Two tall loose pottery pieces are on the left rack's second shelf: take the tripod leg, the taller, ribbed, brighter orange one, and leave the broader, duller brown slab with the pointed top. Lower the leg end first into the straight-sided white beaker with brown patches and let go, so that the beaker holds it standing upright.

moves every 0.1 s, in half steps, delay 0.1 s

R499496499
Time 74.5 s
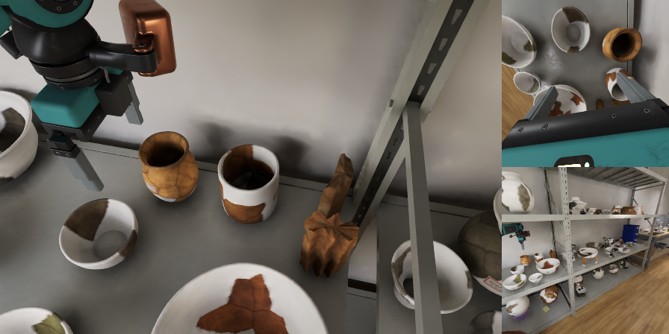C552 R452588323500600500522500598110

R517502497498500493500
R548512491496500482500
R582524488494500469500
R604530485491500461500
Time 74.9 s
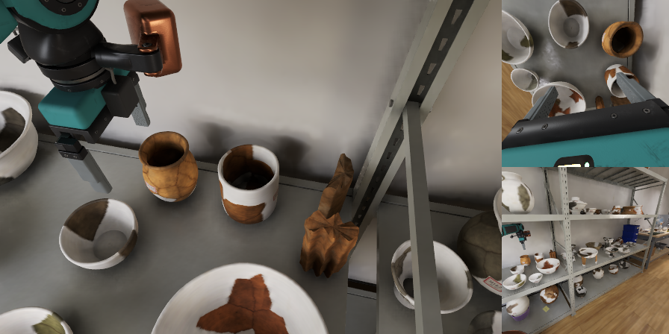C552 R458590322507600498522500598110

R617532483491500455500
R621532482490500453500
R626530480491500452500
R626530480491500452500
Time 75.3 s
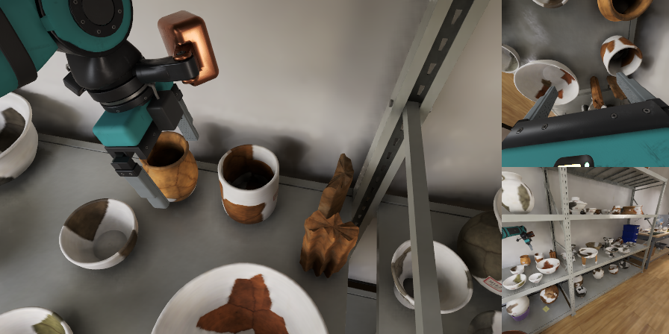C552 R477596319531595493522500597110

R624530481491500452500
R624530481489500451500
R620528483491500452500
R614526483491498455500
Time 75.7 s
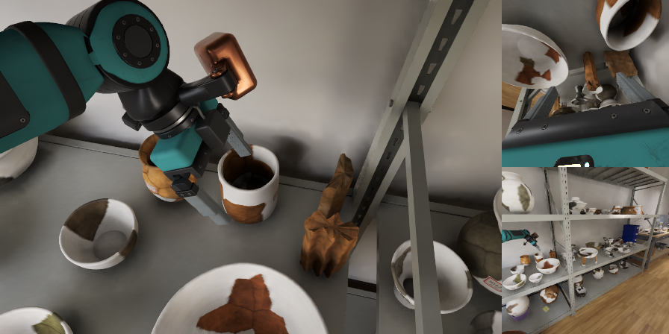C552 R498601316554583487523500597110

R602522485492498459500
R586518486492498465500
R562510491495500473500
R534504494
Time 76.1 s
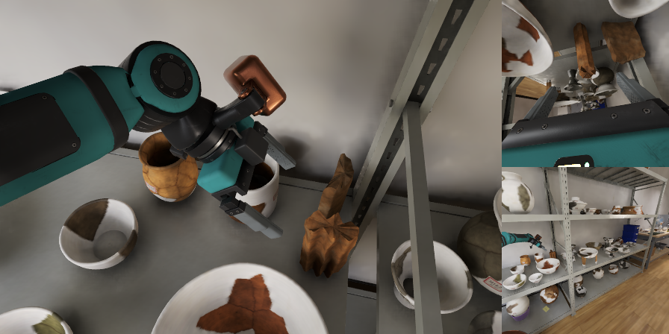C552 R513605314569571485522500598110

hold
hold
hold
hold
hold
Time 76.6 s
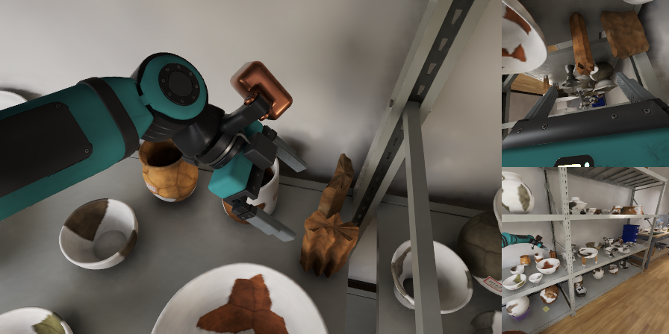C552 R514605314571568484522500598110

hold
R497494497
hold
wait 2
R501498499499500499485
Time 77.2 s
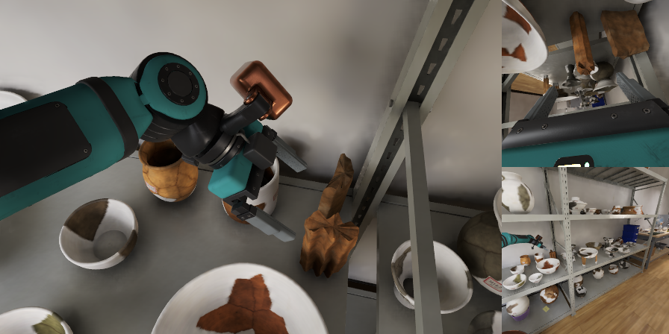C552 R514605314571568484522500598110

R518510496499504496500
R541526492497506492500
R563550486497510489500
R575564484497510486500
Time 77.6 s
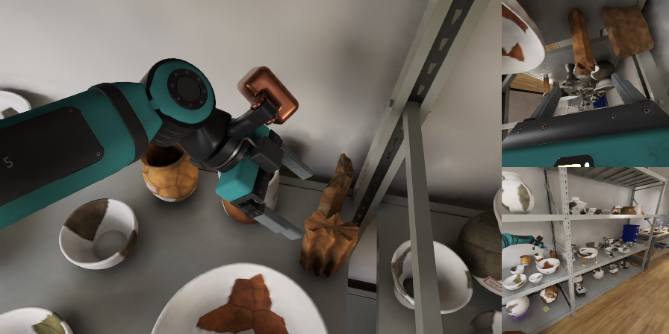C552 R520609313573566481525500597095

R566572484497508489500
R554572485
R538562487
R527548490500502497460
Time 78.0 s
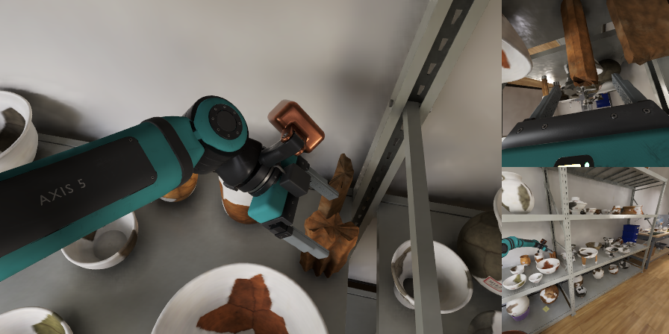C552 R530621310575562478528500596095

R515530493501500499460
R508516497501500499460
R503504497500500500460
R499500499500500500490
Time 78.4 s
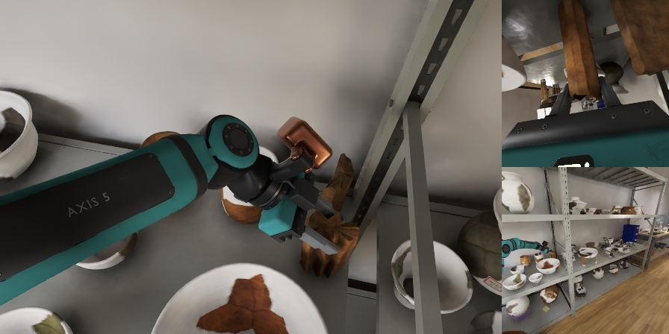C552 R532625310576562478528500596047

R499500499500500500490
R499500499500500500490
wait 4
R499476499
R497448500
R493410502
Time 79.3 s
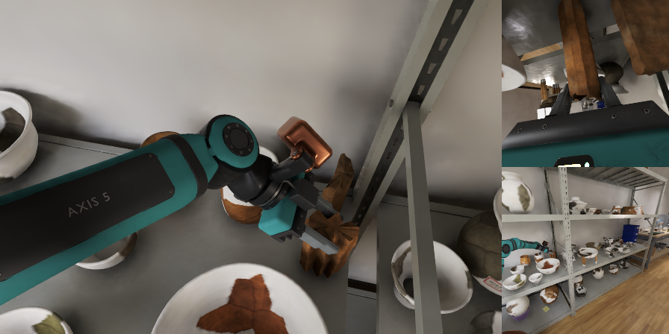C552 R532624310575562478528500596047

R487380504
R480366509501494499500
R473368516500488497500
R461374526500476497500
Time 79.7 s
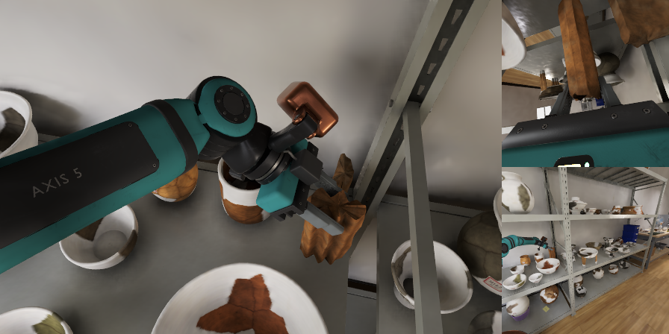C552 R530605311576562480526500597047

R447386537500466497500
R433406549500458500500
R420426559500454500500
R409446565500452500500
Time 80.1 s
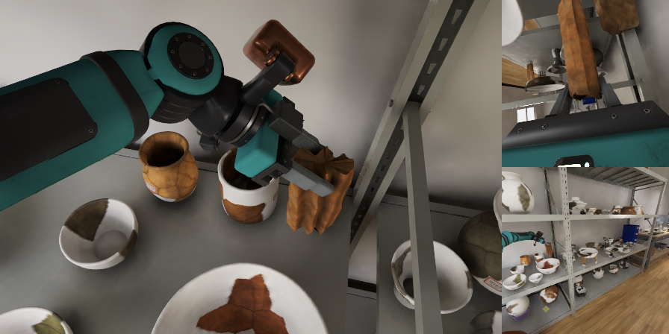C552 R521589318578562495506500600047

R400464571501452499500
R396476572501452499500
R395486573501452499500
R396492572500454500500
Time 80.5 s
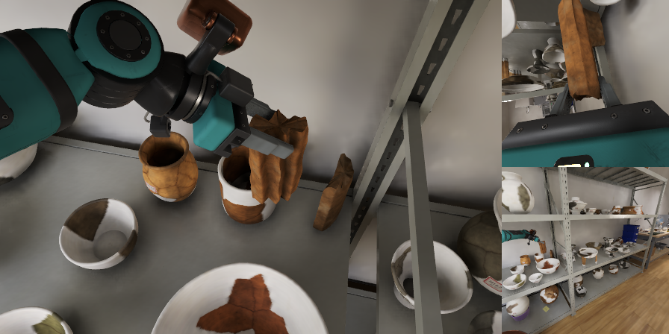C552 R505585330577562516480500598047

R402494566500456500500
R413494558500462500500
R427494546500468500500
R451494530
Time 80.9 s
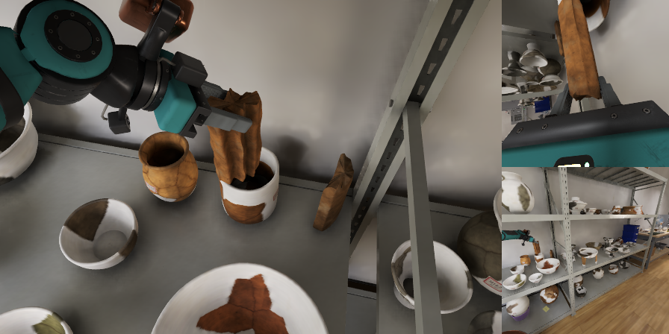C552 R491585340572562533459500591047

R472494514501488499500
hold
hold
hold
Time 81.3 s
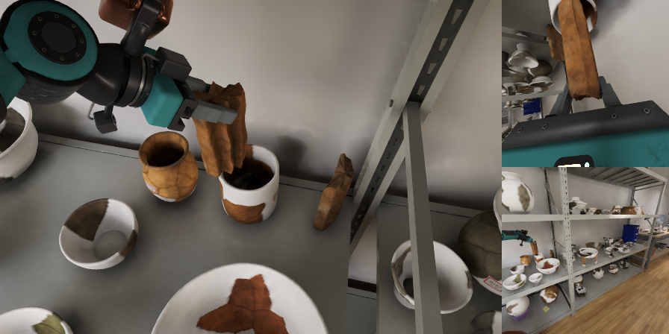C552 R488585343570561537454499589047

hold
R511500506
R524506512
R541514521
R550524526
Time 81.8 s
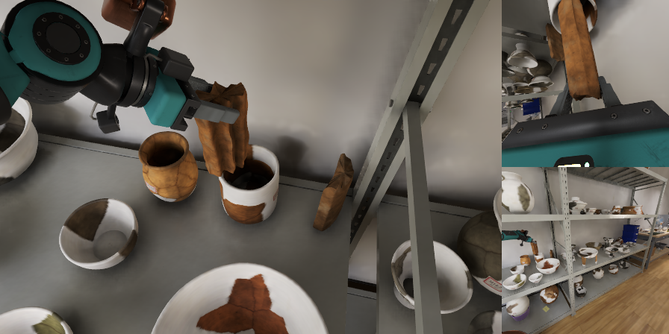C552 R491586344570562537454499589047

R546538525
R536558521
R520574511
R507582504
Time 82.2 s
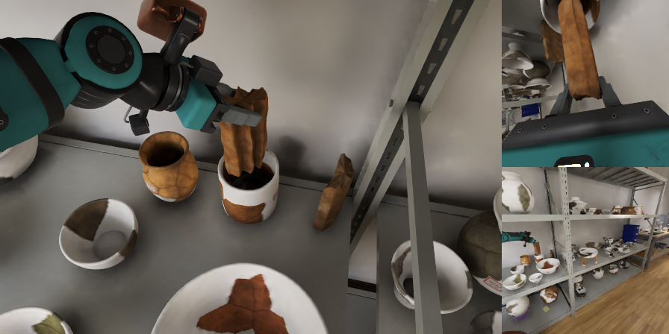C552 R498594348570561537454499589047

R499586499
R497586497
R497584497
R497578497
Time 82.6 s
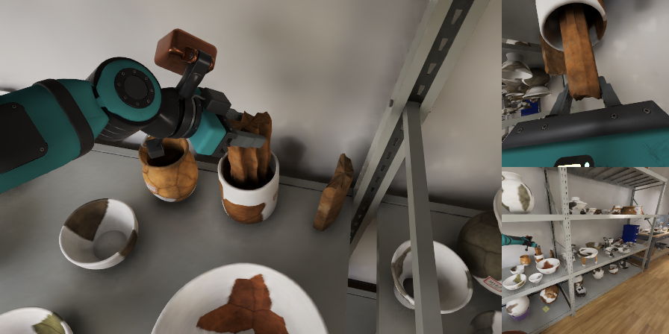C552 R499608348570561537454499589047

R497566497
R496554499
R496540499
R496530499
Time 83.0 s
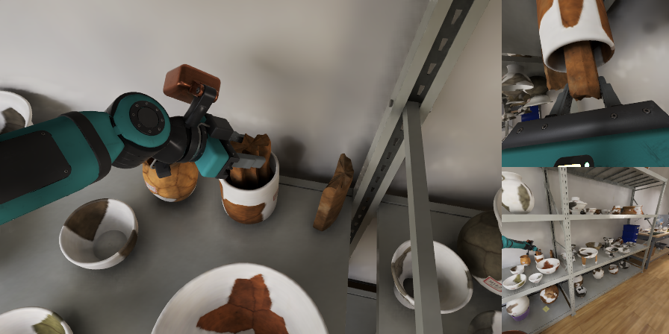C552 R499620348570561537454499589047

R497516497
hold
hold
hold
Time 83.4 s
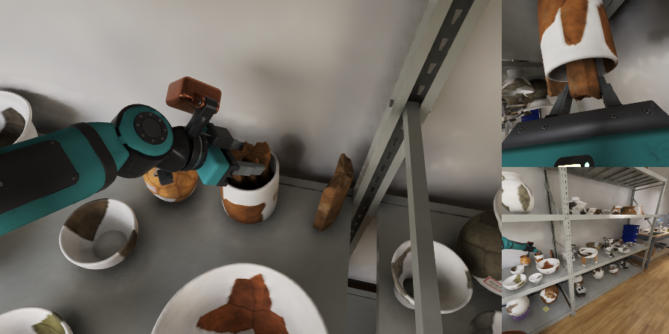C552 R499623348570561537454499589047

R499500499497500500532
hold
hold
R497498500500500500500
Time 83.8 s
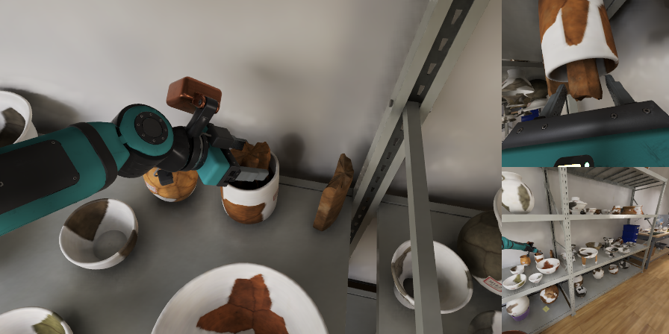C552 R499624348570562536454500589079

R496494499
R484478493
R469460483501500499531
R449434472
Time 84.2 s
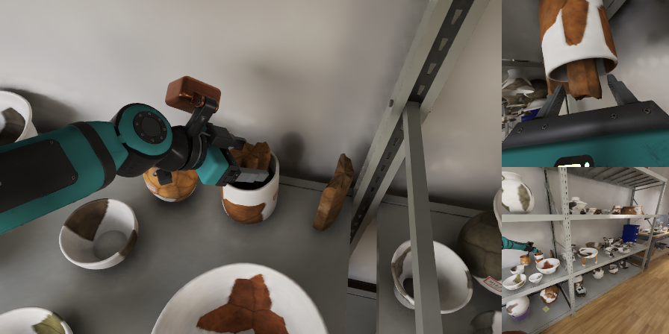C552 R497622348570562536454500589089

R436418465
R429408461
R429410461
R436418465
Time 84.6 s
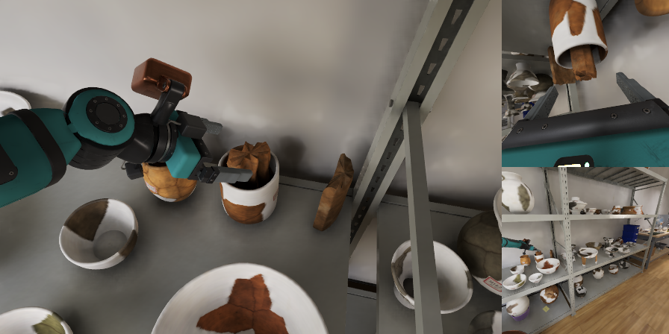C552 R487609342570561537454500589110

R447432471
R463454481
hold
hold
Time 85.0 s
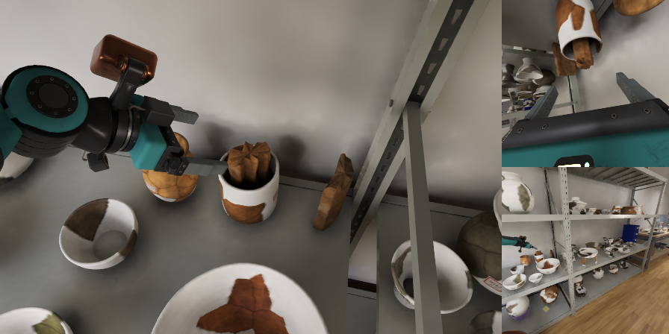C552 R480600338570561537454500589110

hold
hold
hold
hold
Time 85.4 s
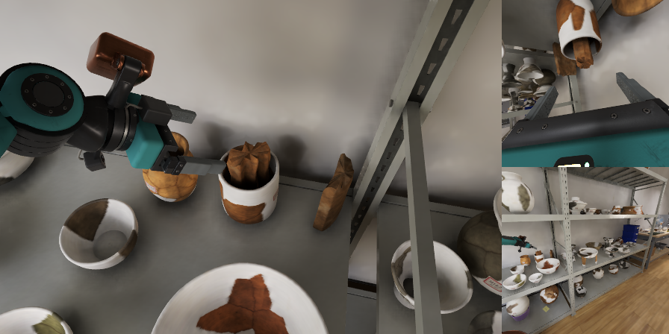C552 R480600338570561536454500589110

hold
hold
hold
hold
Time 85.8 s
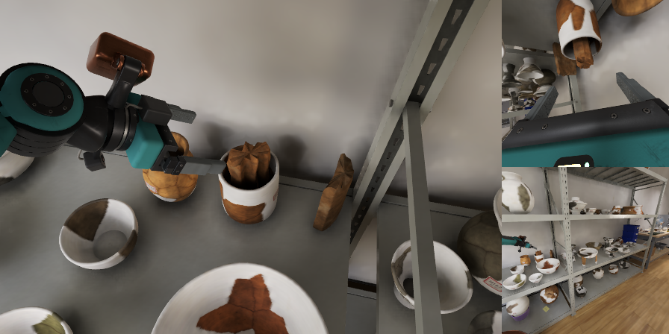C552 R480600338570561536454500589110

done
